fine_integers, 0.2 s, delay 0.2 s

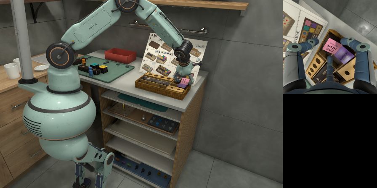R 434 -472 911, 53 0 -85, -85 0 -53, 66, tips 0 -41 146, 35 20 146, -35 21 147. Base. Camera -613 -718 1390, 77 40 -50, 47 -88 2
43370,-47158,91082,-19054,19136,-5469,6576,0,-4128,14624,3540,2000,14642,-3515,2051,14655,0,0,0

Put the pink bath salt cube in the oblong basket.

44276,-47219,89637,-19043,19135,-5483,6583,0,-4143,14627,3562,2008,14644,-3537,2059,14658,3,-2,0
